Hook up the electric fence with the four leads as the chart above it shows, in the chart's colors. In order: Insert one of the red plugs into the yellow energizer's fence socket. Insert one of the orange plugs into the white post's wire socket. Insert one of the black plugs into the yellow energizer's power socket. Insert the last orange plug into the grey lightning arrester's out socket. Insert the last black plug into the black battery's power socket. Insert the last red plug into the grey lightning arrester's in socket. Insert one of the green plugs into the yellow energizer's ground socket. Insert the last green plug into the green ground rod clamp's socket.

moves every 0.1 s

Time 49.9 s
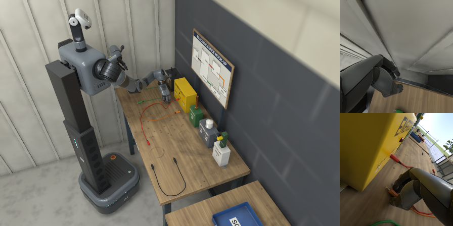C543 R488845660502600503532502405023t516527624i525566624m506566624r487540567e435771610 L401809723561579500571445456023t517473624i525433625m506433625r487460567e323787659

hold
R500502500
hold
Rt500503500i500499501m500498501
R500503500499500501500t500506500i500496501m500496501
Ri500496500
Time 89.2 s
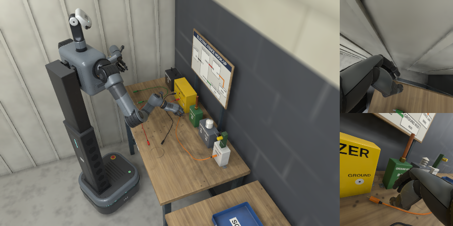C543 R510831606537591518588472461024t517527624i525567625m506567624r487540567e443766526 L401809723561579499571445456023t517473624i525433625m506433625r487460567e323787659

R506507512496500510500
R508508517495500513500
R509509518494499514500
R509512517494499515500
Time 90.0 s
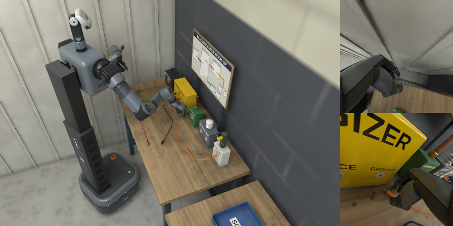C543 R515843617499600504593502464024t517527624i525567625m506567624r487540567e452770545 L401809723561579500571445456023t517473624i525433625m506433625r487460567e323787659

R500510502499500502500e501502507
R499506500
R499504499
hold
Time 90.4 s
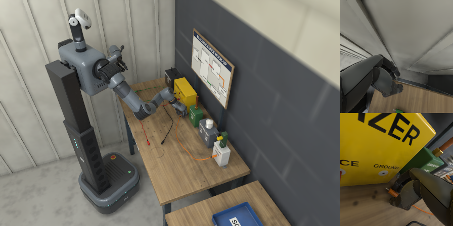C543 R515845617499600504593502464023t517527624i525567625m506566624r487540567e452770547 L401809723561579500571445456023t517473624i525433625m506433625r487460567e323787659

hold
hold
R499503499500500500500t500505500i500495500m500496501
R499504499500500499500
Rt500505500m500496500
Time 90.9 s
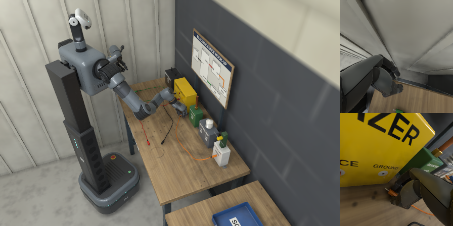C543 R515844617501600503593500464017t517530624i525563625m506564625r487540567e452770547 L401809723561579499571445456023t517473624i525433625m506433625r487460567e323787659

Rt500505500i500495500m500495500
Rt500505500i500495500m500495500
Rt500505500i500495500
Rt500502499i500499499m500500499
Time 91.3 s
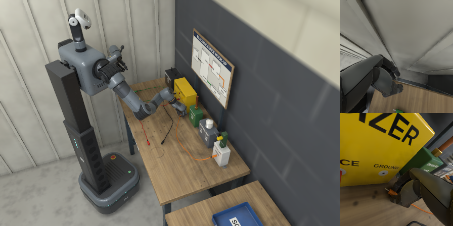C543 R515844617501600504593501464011t516532624i525559625m506560625r487540567e452770547 L401809723561579499571445456023t517473624i525433625m506433625r487460567e323787659

Rt502517494i499492497m500494497r500500499
Rt504532485i499485493m500487493r500500497
R500504499499500500500t506541478i498480491m500482491
Rt506539479r500500497
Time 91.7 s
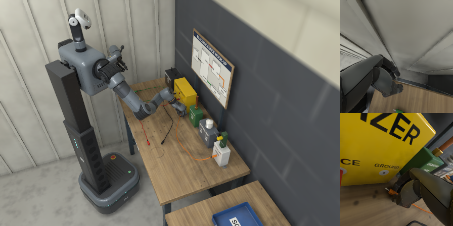C543 R515845617500600503593501464007t516535623i525558624m506559624r487540564e452771547 L401809723561579499571445456023t517473624i525433625m506433625r487460567e323787659

Rr500500497
Rm500482491r500500497
Rt507537480r500500497
hold
Ri498480491r500500497
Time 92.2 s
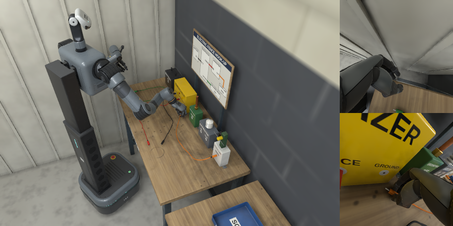C543 R515845617500600503593501464007t516536623i525558624m506559624r487540560e452771547 L401809723561579499571445456023t517473624i525433625m506433625r487460567e323787659

R500501498
R500491497500501499500
R501479493501502498500m500482490r500501498
R502467481503505494500
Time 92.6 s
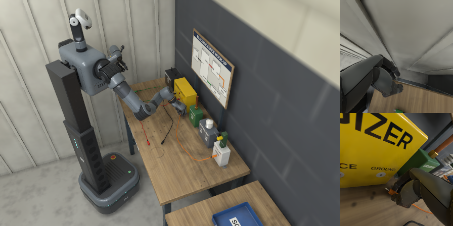C543 R515841616502600504593500463007t516536623i525558624m506559624r487541558e452770544 L402809723561580499571445456023t517473624i525433625m506433625r487460567e323787659

R502462469506509490500
R502461463507510488500r500502499e489484461
R503462461506511488500e489483463
R505467458506512489500e487484467
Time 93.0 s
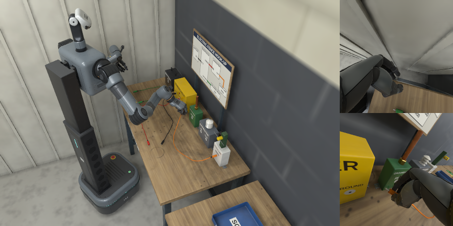C543 R517824602519598511586489450007t516536623i525558624m506559624r486543556e448764529 L401809723561579499571445456023t517473624i525433625m506433625r487460567e323787659

R506474456505513490500e484485470
R507481452503514493500e484486474
R507488449503515496500e484489478
R508496448503515499500e484490481
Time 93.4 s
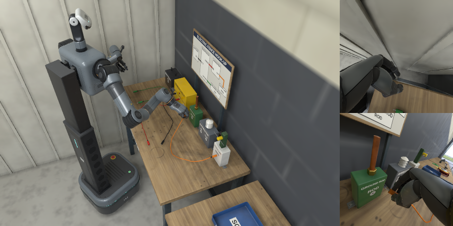C543 R520815581532594512572484433007t516536623i525558624m506559624r486543556e440758517 L401809723561579499571445456023t517473624i525433625m506433625r487460567e323787659

R509501448503515502500e485491484
R509505448505515506500e486491486
R509509450507513509500e488492488
R509511456508510512500
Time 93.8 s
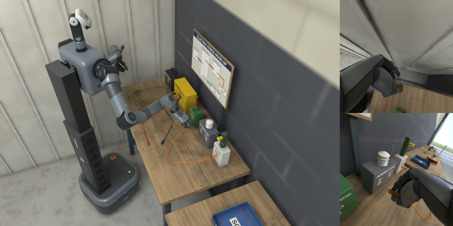C543 R523817559527595513557496418007t516536623i525558624m506559624r486543556e434753510 L401809723561579499571445456023t517473624i525433625m506433625r487460567e323787659

R507513463509508513500
R506514470510506514500
R506515474511505514500
R507514477511504514500
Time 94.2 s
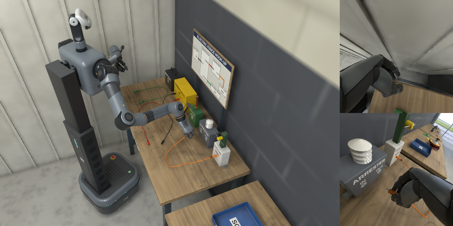C543 R525823545509596527547520414007t516536623i525558624m506559624r486543556e433753509 L401809723561579499571445456023t517473624i525433625m506433625r487460567e323787659

R506515477511504514500
R505515476511504514500
R505515477510503514500
R505512482508503511500
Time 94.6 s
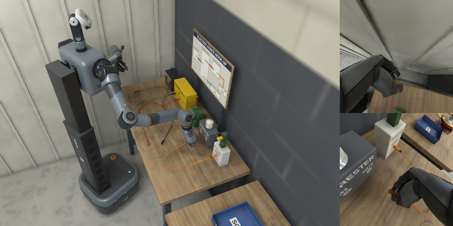C543 R527830536491590543535543417007t516536623i525558624m506559624r486543556e437753511 L401809723561579499571445456023t517473624i525433625m506433625r487460567e323787659

R503508488506502507500e511498505
R501504494503501504500
Rt508537481
R499499500
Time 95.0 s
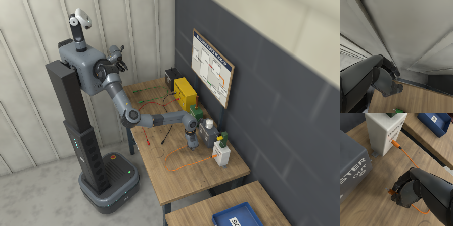C543 R528832533486586548530550419007t516536623i525558624m506559624r486543556e440752513 L401809723561579499571445456023t517473624i525433625m506433625r487460567e323787659

hold
hold
R506500502
R513499505500501501500
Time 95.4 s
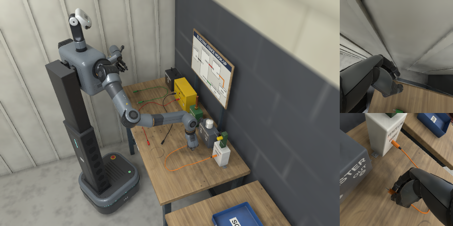C543 R528832533486587548530550419007t517536623i525559624m506559624r486543556e441753513 L401809723561579499571445456023t517473624i525433625m506433625r487460567e323787659

R518499508499502501500
R521499509499503501500
R521499510499503501500
R521499509
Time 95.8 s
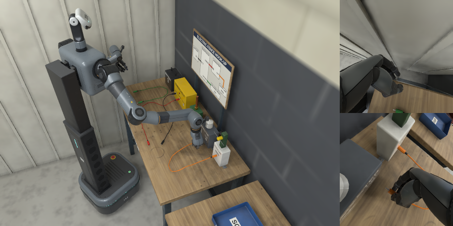C543 R537831537486587548526550417007t517536623i525559624m506559624r486543556e449754520 L401809723561579499571445456023t517473624i525433625m506433625r487460567e323787659

R519499507
R516499506500500500500
R512499505
R509499504
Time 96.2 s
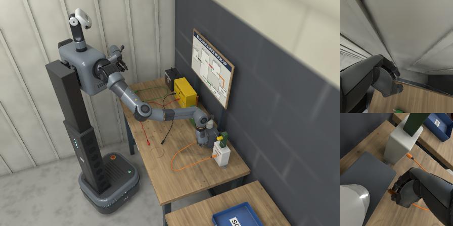C543 R544831539486587548526550417007t517536623i525559624m506559624r486543556e456754527 L401809723561579500571445456023t517473624i525433625m506433625r487460567e323787659

R506500503
R504500502
R503500501
R503500501
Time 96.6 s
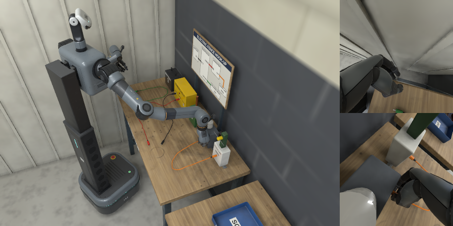C543 R546831540486587548526550417007t517536623i525559624m506559624r486543556e458754530 L401809723561579499571445456023t517473624i525433625m506433625r487460567e323787659

hold
hold
hold
R503500501500501498500
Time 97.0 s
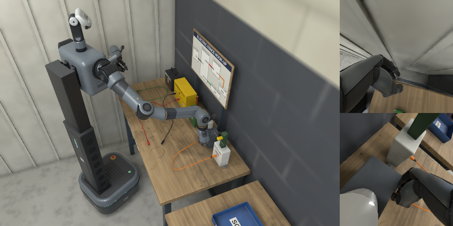C543 R546831540486587547526550417007t516536623i525559624m506559624r486543556e458754530 L401809723561579499571445456023t517473624i525433625m506433625r487460567e323787659

R505500502501502497500
R506500503501502497500
R507500504
R508500505
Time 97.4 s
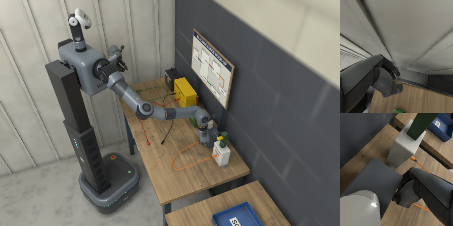C543 R548831541489587548526549417007t516536623i525558624m506559624r486543556e458754531 L401809723561579499571445456023t517473624i525433625m506433625r487460567e323787659

R508499506501500499500
R507499505
R506499505
R505499505
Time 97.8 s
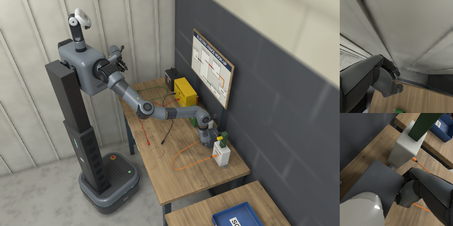C543 R549831541490587549526550417006t515536623i525558624m506559624r486543556e459754532 L401809722561579499571445456023t517473624i525433625m506433625r487460567e323787659

L500501501
R505500506
R506500506
R507499507
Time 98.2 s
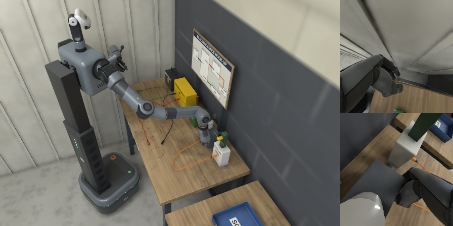C543 R549831541490587548526549417006t515536623i525558624m506559624r486543556e459754532 L401809722561579499571445456023t517473624i525433625m506433625r487460567e323787659

hold
Rt509536481i498479490m500481489
R503500504
R500499502
